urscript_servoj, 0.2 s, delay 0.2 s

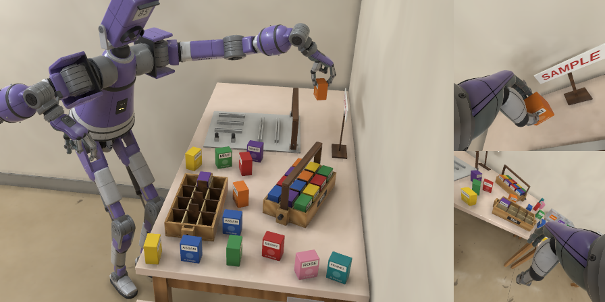R joints 148 110 -97 131 97 -77 1, 339 -360 222, 0 0 -100, 92 39 0, 75, tips 15 2 124, 24 91 125, 7 92 125, -10 41 66. L joints 116 53 -59 44 45 -81 35, 611 584 252, 0 0 -100, -64 -77 0, 34, tips 15 -20 124, 24 -69 126, 7 -69 125, -10 -43 56. Torso joints 434. Base. Camera 1613 -992 1064, -59 61 -53, 72 70 0
servoj([2.5754, 1.9169, -1.6881, 2.2937, 1.7005, -1.3487, 0.0170]) # right
rq_move(57) # right
set_thumb([0.015, 0.002, 0.124]) # right
set_index([0.024, 0.091, 0.125]) # right
set_middle([0.007, 0.092, 0.125]) # right
set_ring([-0.010, 0.041, 0.066]) # right
servoj([2.0220, 0.9179, -1.0263, 0.7716, 0.7807, -1.4150, 0.6028]) # left
rq_move(164) # left
set_thumb([0.015, -0.020, 0.124]) # left
set_index([0.024, -0.069, 0.126]) # left
set_middle([0.007, -0.069, 0.125]) # left
set_ring([-0.010, -0.043, 0.056]) # left
set_torso([0.434])
set_base([0.000, 0.000, 0.0000])

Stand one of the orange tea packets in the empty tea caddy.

servoj([2.5753, 1.9161, -1.6882, 2.2942, 1.7001, -1.3487, 0.0182]) # right
set_thumb([0.015, 0.001, 0.124]) # right
set_middle([0.006, 0.092, 0.125]) # right
servoj([2.0221, 0.9170, -1.0262, 0.7690, 0.7808, -1.4137, 0.6015]) # left
rq_move(203) # left
set_thumb([0.017, -0.040, 0.119]) # left
set_index([0.022, -0.059, 0.123]) # left
set_middle([0.006, -0.059, 0.122]) # left
set_base([0.003, -0.022, 0.0392])
